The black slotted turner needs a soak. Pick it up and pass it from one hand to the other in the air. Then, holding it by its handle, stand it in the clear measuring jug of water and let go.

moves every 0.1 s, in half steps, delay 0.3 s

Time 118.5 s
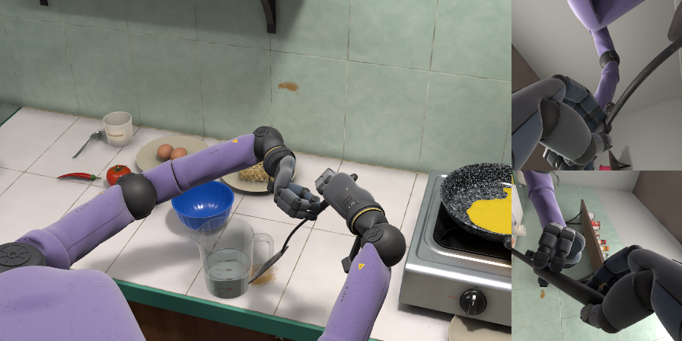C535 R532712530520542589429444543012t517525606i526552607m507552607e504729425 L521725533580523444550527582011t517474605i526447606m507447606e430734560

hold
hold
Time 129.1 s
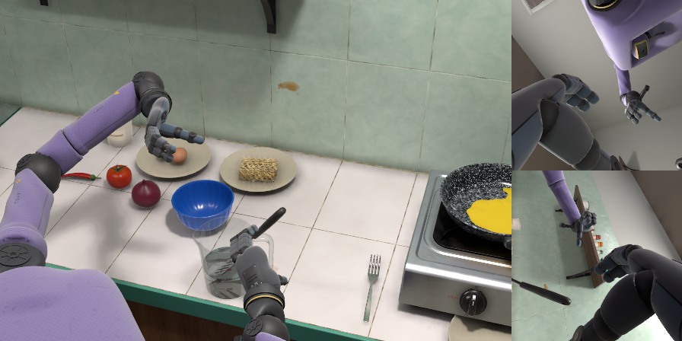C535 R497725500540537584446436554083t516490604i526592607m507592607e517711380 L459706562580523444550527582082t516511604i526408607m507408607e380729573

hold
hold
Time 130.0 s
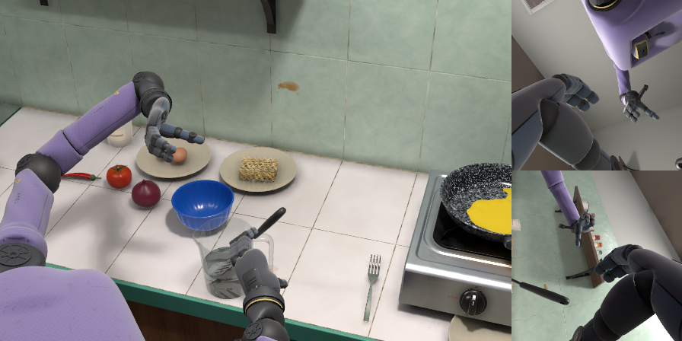C535 R497725498540537584446436554083t516489604i526592607m507592607e517711379 L459706562580523444550527582082t516511604i526408607m507408607e380729573

done
